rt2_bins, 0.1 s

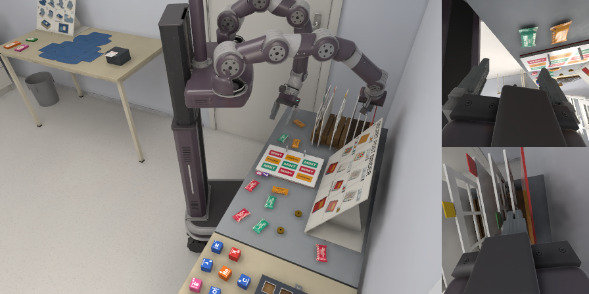R 652 -41 181, 21 46 -86, 91 -41 1, 3. L 286 5 85, -37 -52 -77, 63 -75 21, 94. Base. Camera 100 -1232 1016, -6 75 -66, 100 4 -5

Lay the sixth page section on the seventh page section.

0 128 128 137 128 128 128 255 128 128 128 128 128 128 0 128 128 128
